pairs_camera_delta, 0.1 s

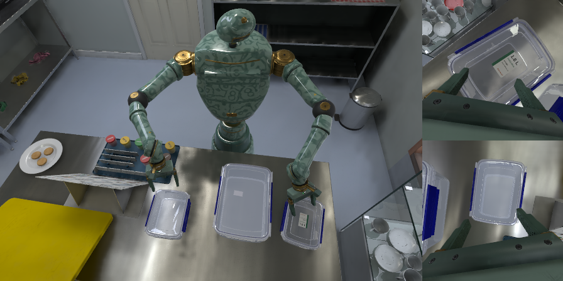R -205 204 1096, 14 83 54, -98 20 -6, 98. L 417 305 1105, 27 86 42, -91 38 -19, 98. Base. Camera 1204, -7 -57 -82

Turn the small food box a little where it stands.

R: position x=+1 y=+2 z=+0 rotation rx=+0.1 ry=+0.0 rz=+0.0 | L: position x=-7 y=+6 z=+10 rotation rx=+0.4 ry=-4.2 rz=-5.7 grip=+1 | base forward=+0 left=+0 turn_left=+0.0
